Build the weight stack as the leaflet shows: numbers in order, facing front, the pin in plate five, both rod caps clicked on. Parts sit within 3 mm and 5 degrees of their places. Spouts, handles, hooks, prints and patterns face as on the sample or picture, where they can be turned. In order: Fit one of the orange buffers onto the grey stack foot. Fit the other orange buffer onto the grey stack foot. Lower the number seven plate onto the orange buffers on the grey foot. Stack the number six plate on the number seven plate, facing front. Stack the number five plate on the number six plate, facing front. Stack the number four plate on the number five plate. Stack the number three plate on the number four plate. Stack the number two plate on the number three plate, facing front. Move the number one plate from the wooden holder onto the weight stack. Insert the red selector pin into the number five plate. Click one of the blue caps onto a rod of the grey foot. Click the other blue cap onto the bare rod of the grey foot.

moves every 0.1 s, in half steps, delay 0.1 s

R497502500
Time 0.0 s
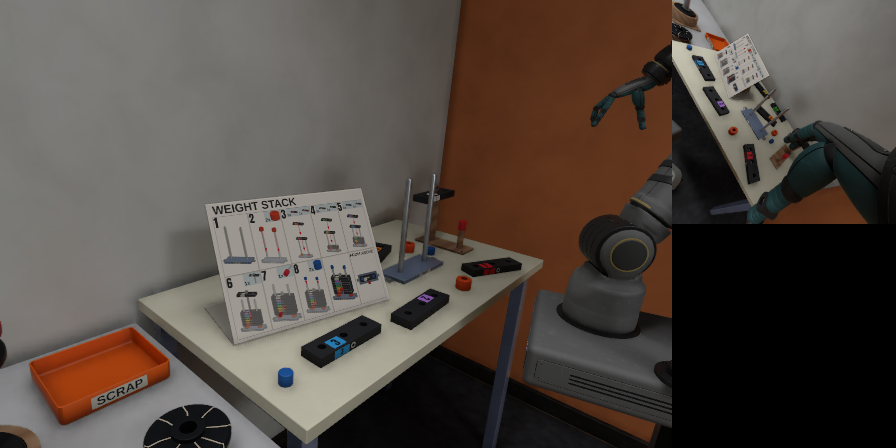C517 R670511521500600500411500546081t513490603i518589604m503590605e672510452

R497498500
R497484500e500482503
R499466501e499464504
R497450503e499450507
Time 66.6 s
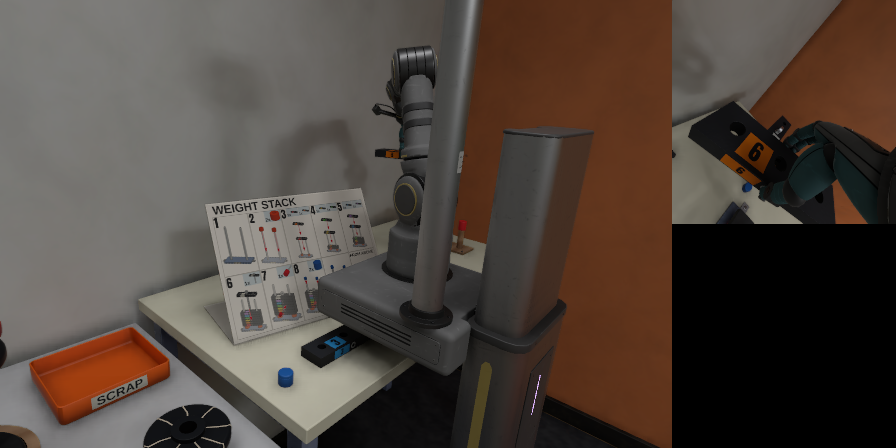C517 R557543588497600501560500580048t512510605i518569605m504572606e539488487

R515488472500454500500
R512490468500454500500t505541486m500483496
R510492467501454503500
R509492466501454503500
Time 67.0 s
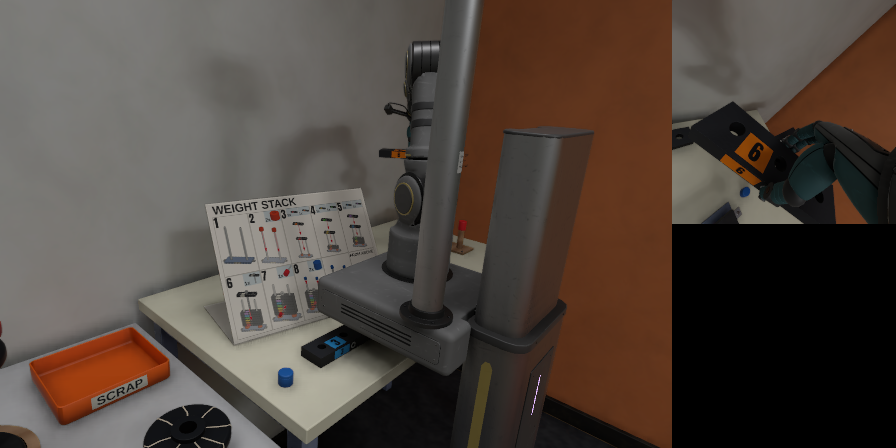C517 R560542583497600501535501594048t512510605i518569605m504572606e544486480

R509494466499454502500
R508496463500454500500
R506496463500454500500
R504498462500454500500
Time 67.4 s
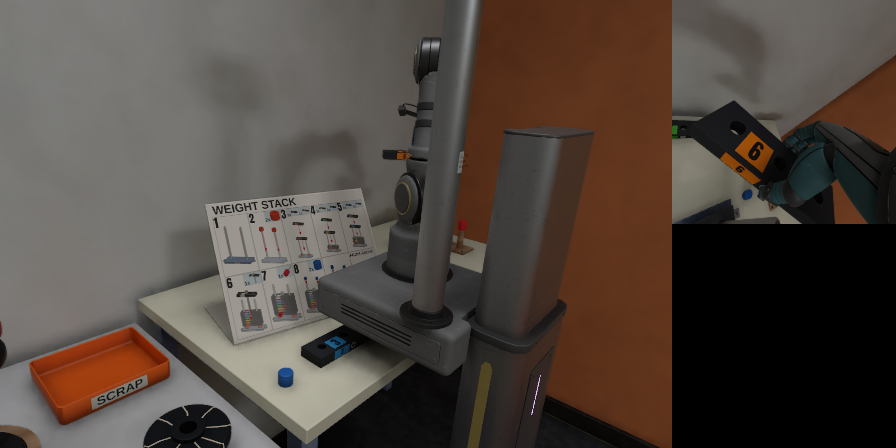C517 R561543577496600500507501600048t513510605i518569605m504572606e547485475

R504498462499454502500
R504500462499454502500
R504500462499454502500
R506500463500454500500
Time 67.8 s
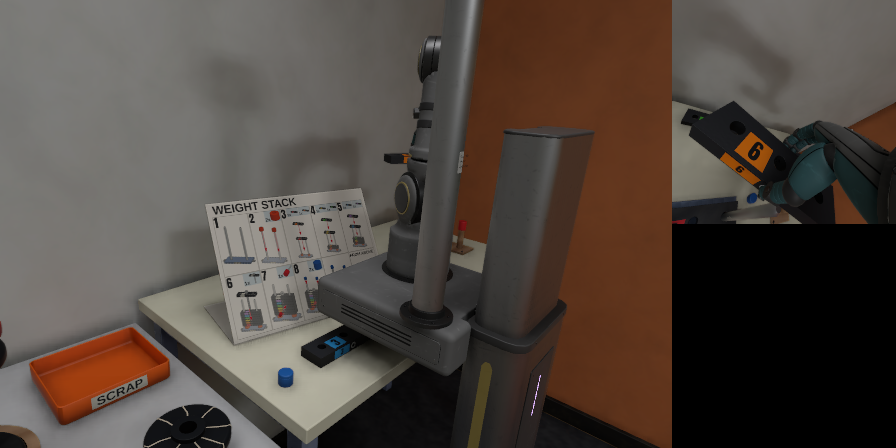C517 R562543570495600498478501598048t513510605i518569605m504572606e549485472

R503502463499454502500
R505502464499456502500
R504504466497458501500
R504504471498464499500
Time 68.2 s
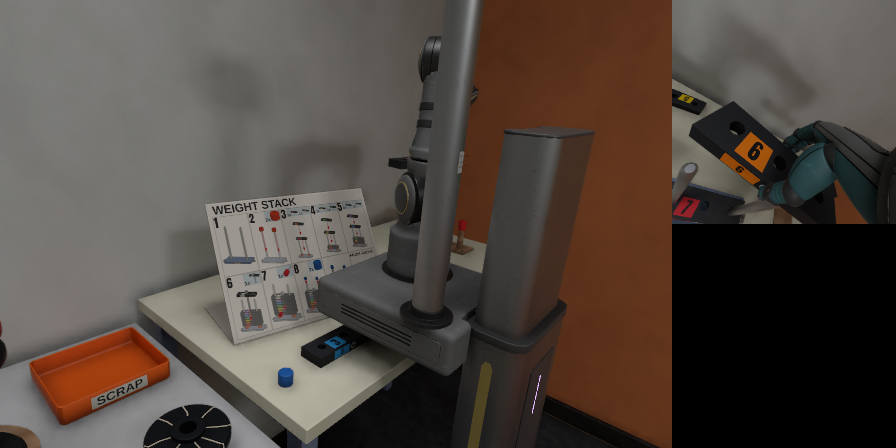C517 R563545563495600497452501588048t513510605i518569605m504572606e549485473

R501506476498470499500
R500508482499478502500
R500508487499486502500
hold
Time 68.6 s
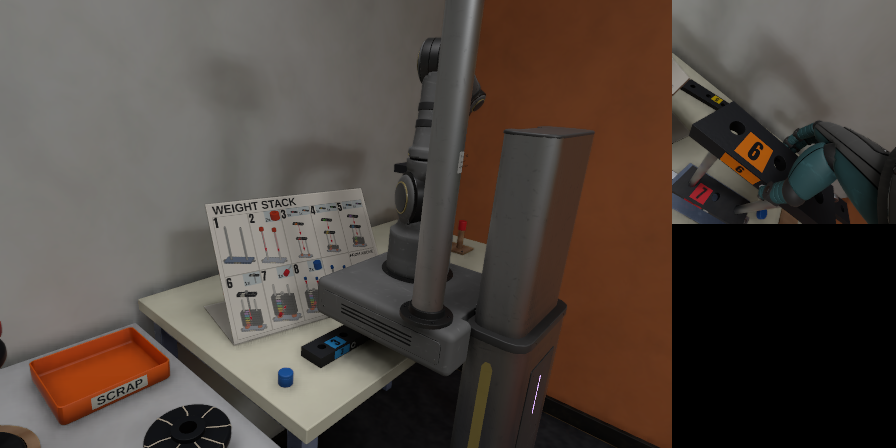C517 R564547559496600495435501576048t513510605i518569605m504572606e549485475

hold
hold
hold
hold
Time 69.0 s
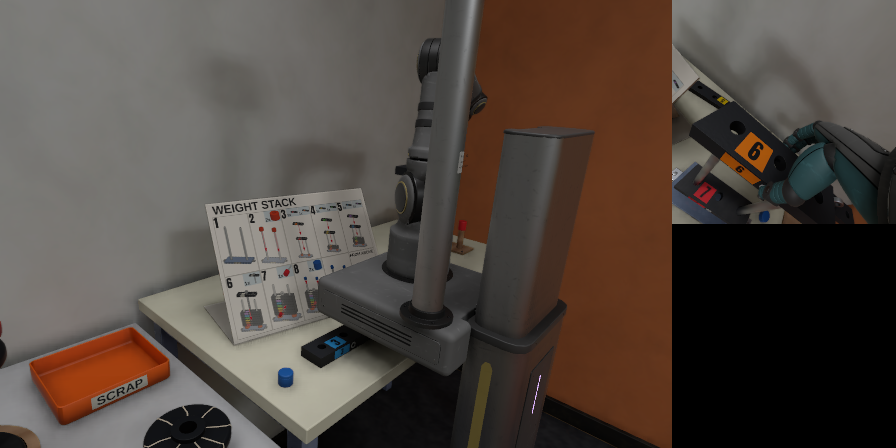C517 R564548558496600495433501574048t513510605i518569605m504572606e549485476

R498494499500498500500
hold
hold
hold
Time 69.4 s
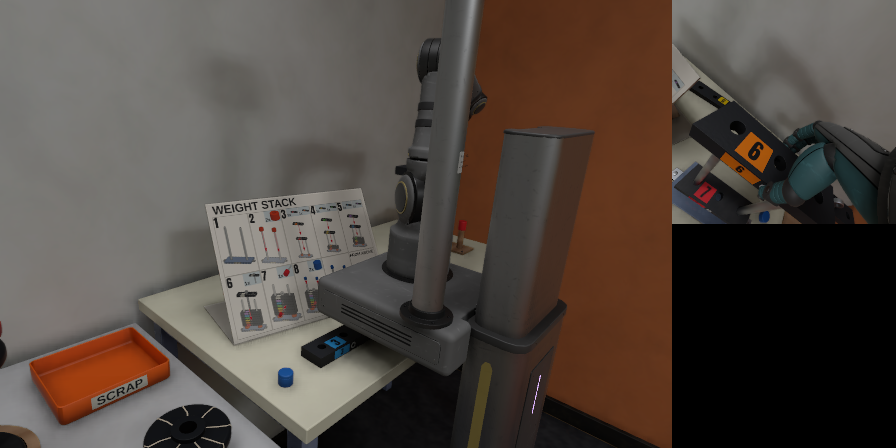C517 R564548558496600495432501574048t513510605i518569605m504572606e549485476

R497496501
R498502504500498500500
R498508504
R499512502
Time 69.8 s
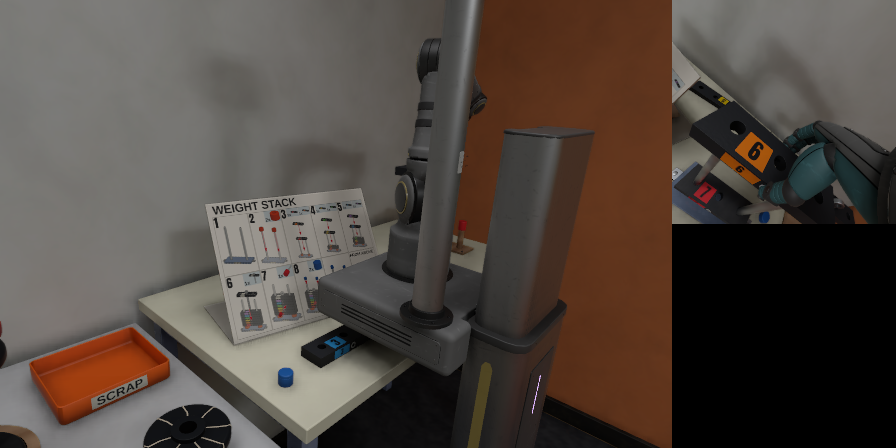C517 R563549558496600495432501573048t513510605i518569605m504572606e549485476

R498514499
R498514499
R498520499
R500530500
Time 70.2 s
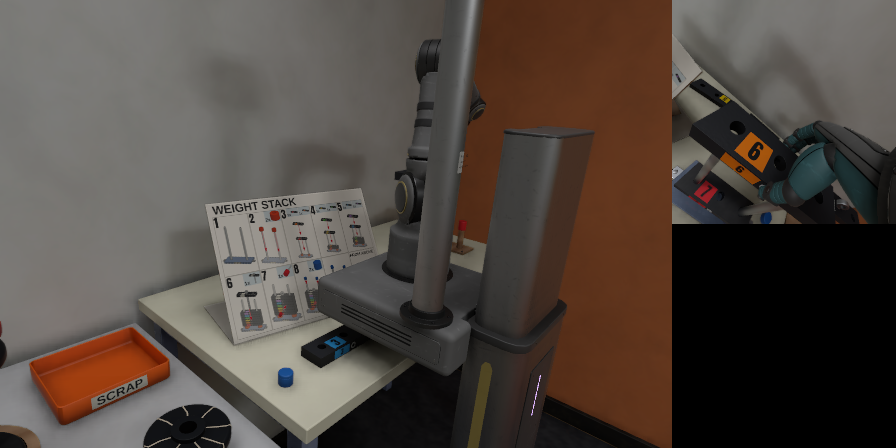C517 R563552558496600495432501573048t513510605i518569605m504572606e549485478

R500540500
R500546500
R500546500
R498548499
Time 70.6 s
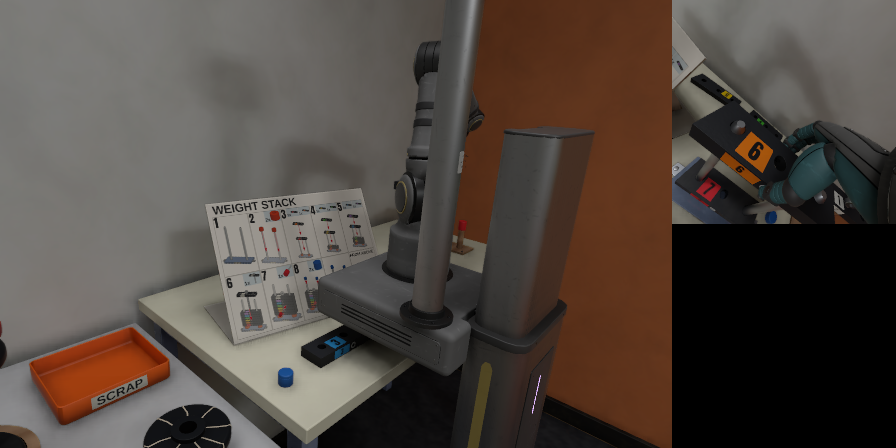C517 R564560558496600495432501573048t513510605i518569605m504572606e548486481

R498546499
R498546499
R497546501
R498546499
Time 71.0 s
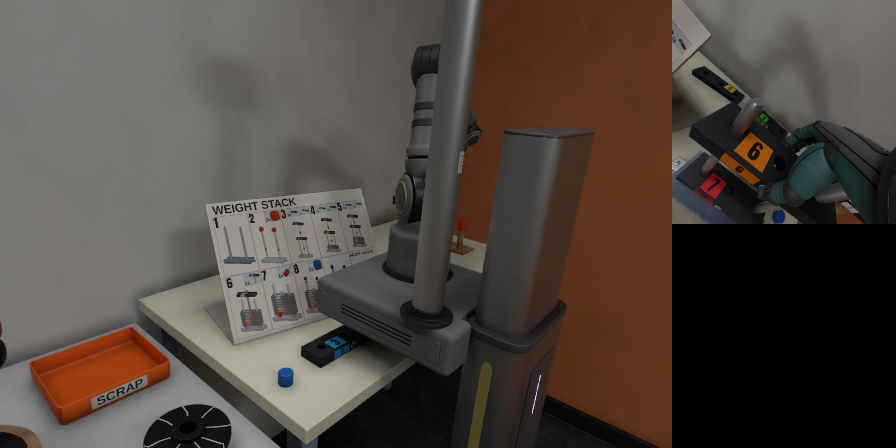C517 R564570558496600495432501573048t513510605i518569605m504572606e548487485

R500546500
R500546500
R500546500
R498546499
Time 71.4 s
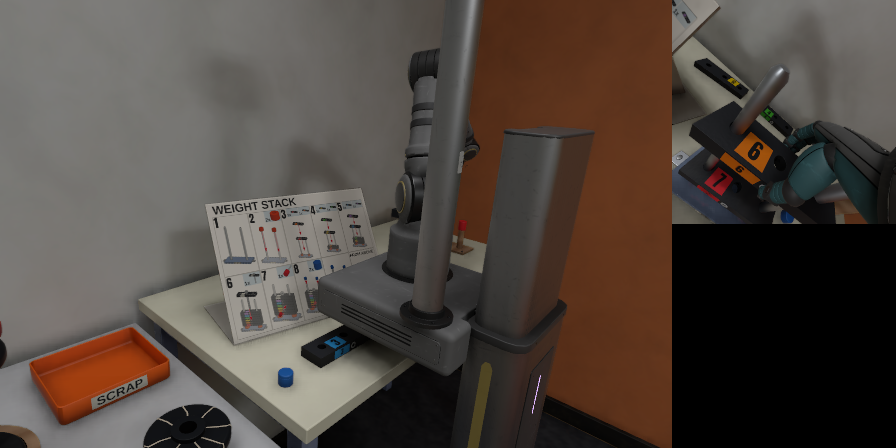C517 R564579558496600495432501573048t513510605i518569605m504572606e548489491

R498546499
R498546499
R500546500
R498546499
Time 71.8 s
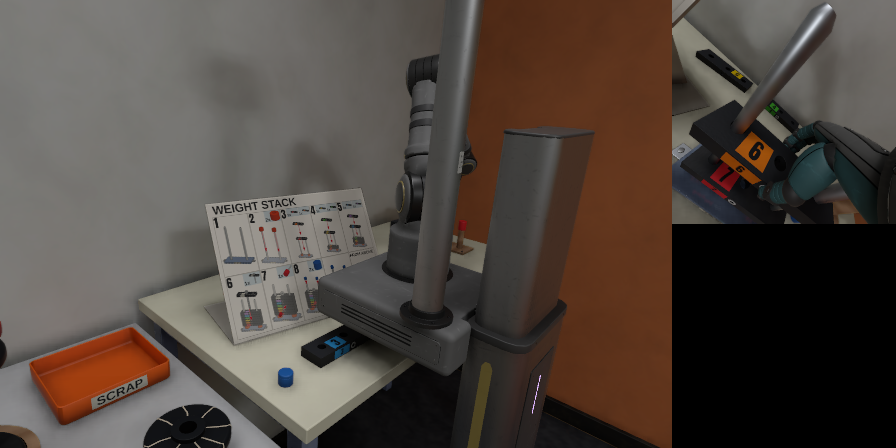C517 R564589558496600495432501573048t513510605i518569605m504572606e548492497

R498546499
R498546499
R500546500
R498548499
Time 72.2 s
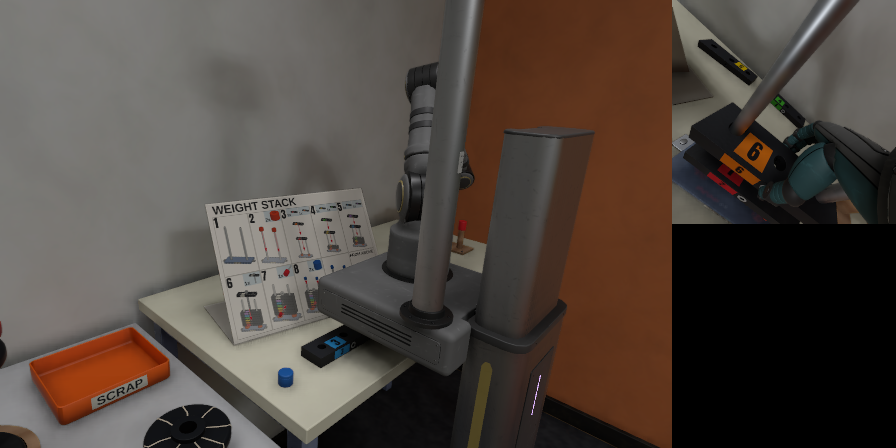C517 R564598558496600495432501573048t513510605i518569605m504572605e549496503

R498544499
R498532499
R498516499
R499504497
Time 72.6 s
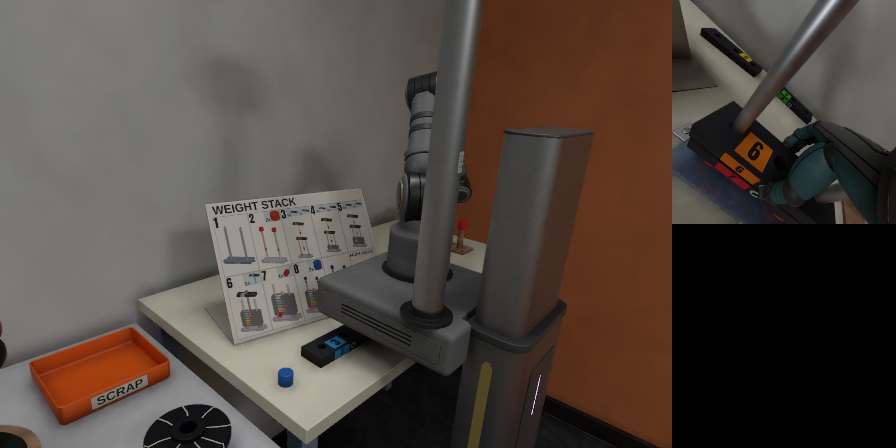C517 R563607558496600495432501573048t513510605i518569605m504572605e550500509

hold
hold
R500502500
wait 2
R498508499t501522496i499486498m500492499
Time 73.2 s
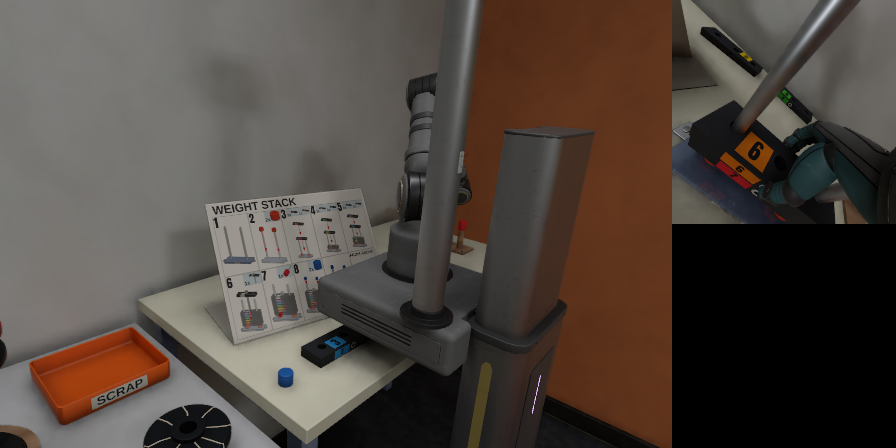C517 R564608558496600495432500573048t513510605i518569605m504572605e551501509

Rt499500500i500499500m500499500
R498506499t500499500i500501500m500501500
R500504500t500499500i500502500m500502500
Rt500499500i500502500m500502500
R500500500t500499500i500502500m500503500
R497490501t500491499i500508500m500508500
